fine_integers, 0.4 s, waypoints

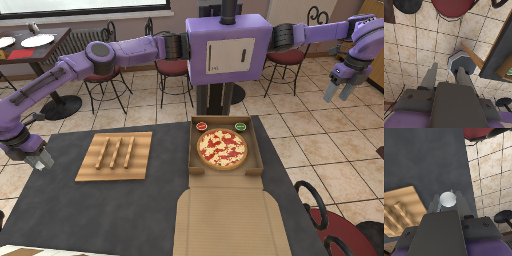R 475 -712 911, 0 -1 -100, -16 -99 1, 38. L 405 319 1012, 0 0 -100, 0 -100 0, 50. Base. Camera 908 -246 1455, -69 7 -72, 12 99 -3
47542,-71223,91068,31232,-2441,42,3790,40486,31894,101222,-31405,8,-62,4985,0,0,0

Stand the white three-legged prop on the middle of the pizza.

48029,-61127,94481,31328,-2438,11,3284,40398,31972,101224,-31415,7,-73,4985,-5,2,1
